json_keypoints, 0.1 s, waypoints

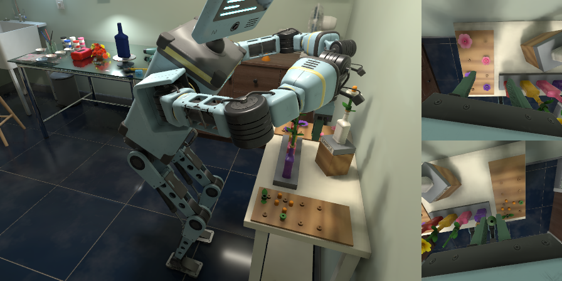R 510 -181 1029, 0 -1 -100, 4 -100 1, 20. L 570 198 982, 0 0 -100, -25 -97 0, 67. Base. Camera 429 -973 1479, -25 80 -55, 95 31 1
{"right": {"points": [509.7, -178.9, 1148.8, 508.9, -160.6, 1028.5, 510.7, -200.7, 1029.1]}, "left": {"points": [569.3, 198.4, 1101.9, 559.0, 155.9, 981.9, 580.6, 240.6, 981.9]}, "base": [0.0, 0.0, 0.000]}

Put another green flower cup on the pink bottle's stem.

{"right": {"points": [494.7, -131.7, 1178.8, 493.5, -115.6, 1058.6, 495.1, -150.7, 1059.0]}, "left": {"points": [591.7, 226.8, 1061.9, 584.2, 183.6, 942.0, 600.1, 269.5, 941.9]}, "base": [-0.7, 0.3, 0.000]}
